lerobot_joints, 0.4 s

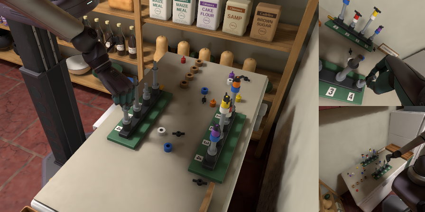R joints 73 73 46 123 18 -36 -76, 451 -143 152, 5 -2 -100, 99 -12 5, 1, tips 15 35 124, 16 56 126, 6 45 63, -10 42 56, -22 41 51. Torso joints 933. Base. Camera 870 -681 739, -36 66 -66, 88 48 0
{"j1.pos": 72.7, "j2.pos": 72.6, "j3.pos": 46.3, "j4.pos": 123.1, "j5.pos": 18.0, "j6.pos": -36.5, "j7.pos": -76.0, "grip.pos": 1, "thumb_x.pos": 14.9, "thumb_y.pos": 34.6, "thumb_z.pos": 123.9, "index_x.pos": 16.2, "index_y.pos": 55.6, "index_z.pos": 125.6, "middle_x.pos": 6.3, "middle_y.pos": 45.2, "middle_z.pos": 62.6, "ring_x.pos": -10.5, "ring_y.pos": 42.0, "ring_z.pos": 56.0, "little_x.pos": -22.2, "little_y.pos": 41.5, "little_z.pos": 50.8, "t1.pos": 933.2, "forward.pos": 0.0, "left.pos": 0.0, "turn_left.pos": 0.0}

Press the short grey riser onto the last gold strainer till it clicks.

{"j1.pos": 72.9, "j2.pos": 74.4, "j3.pos": 45.9, "j4.pos": 122.4, "j5.pos": 17.7, "j6.pos": -36.8, "j7.pos": -76.9, "grip.pos": 0, "thumb_x.pos": 15.7, "thumb_y.pos": 41.5, "thumb_z.pos": 122.8, "index_x.pos": 17.1, "index_y.pos": 47.5, "index_z.pos": 123.6, "middle_x.pos": 6.3, "middle_y.pos": 44.2, "middle_z.pos": 63.6, "ring_x.pos": -10.5, "ring_y.pos": 43.0, "ring_z.pos": 57.0, "little_x.pos": -21.7, "little_y.pos": 41.5, "little_z.pos": 51.1, "t1.pos": 931.6, "forward.pos": -0.2, "left.pos": 0.0, "turn_left.pos": 0.0}
